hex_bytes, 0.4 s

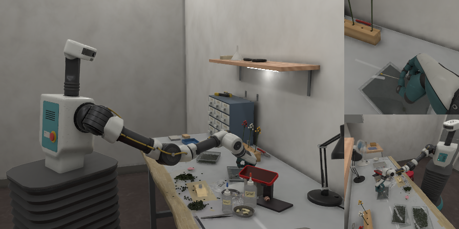R 345 620 1624, -9 90 42, 97 -1 23, 0, tips 18 38 106, 19 52 108, 7 44 70, -10 41 62, -21 40 56. Camera 656, -1 20 98, 100 3 0

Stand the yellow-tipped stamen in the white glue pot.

8087BD7B77FD7C081FFFF800800800800800800800800800800800800800800800
